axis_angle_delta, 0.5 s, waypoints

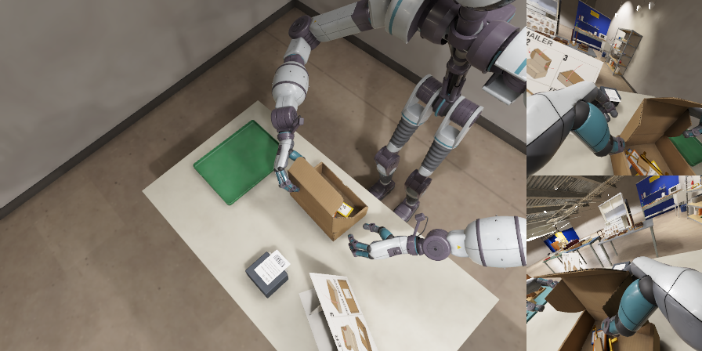R 636 -134 972, -3 83 -56, 100 4 2, 58, tips 21 13 153, 30 93 155, 6 91 154. L 635 153 977, -5 -82 -57, -100 7 -1, 47, tips 22 -24 154, 30 -91 155, 6 -91 154. Base. Camera 1093 352 2291, -25 -41 -88, -74 67 -10

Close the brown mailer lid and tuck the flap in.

right position: -0.2 -3.6 -0.1; rotation: 0.16 0.54 0.82 0.1; gripper: 2.4; thumb: 0.1 2.4 -0.2; index: 0.0 -1.3 -0.2; middle: 0.0 -0.7 -0.1
left position: -0.1 3.5 -0.1; gripper: 4.7; thumb: 0.0 0.0 0.0; index: 0.0 0.0 0.0; middle: 0.0 0.0 0.0
base: 0.0 0.0 0.0
